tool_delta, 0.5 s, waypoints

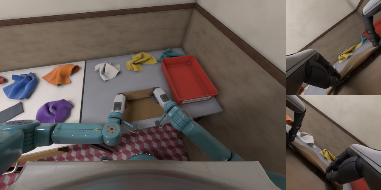R 53 521 332, -31 79 53, -27 -61 75, 0, tips 15 40 125, 23 52 126, 4 51 124. L -97 521 303, 6 79 61, 6 61 -79, 0, tips 13 -41 125, 21 -50 125, 4 -50 126. Base. Head 0 57. Camera 555, 0 84 54, 100 0 0

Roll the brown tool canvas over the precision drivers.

R500492503512500501500t502516494i498489496m500498499 L501508503489500499500t503483494i498511496m501507497
